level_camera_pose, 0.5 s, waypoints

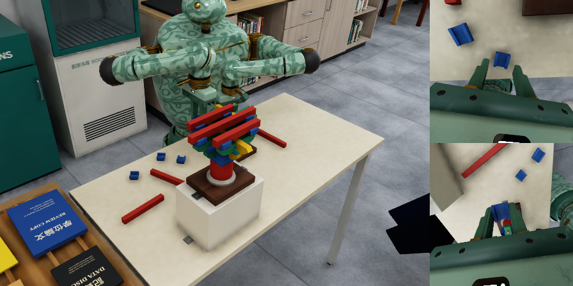R -32 632 1035, -1 100 0, -66 0 75, 28. L 80 797 1318, 0 100 0, -89 0 -45, 45. Base. Camera 1642, 2 57 82, 100 -3 0
R492658509499600500434500575028 L520699579500600500411500455045 B500500500

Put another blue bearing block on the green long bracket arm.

R507661521500600500433500574000 L520699579500600500411500454045
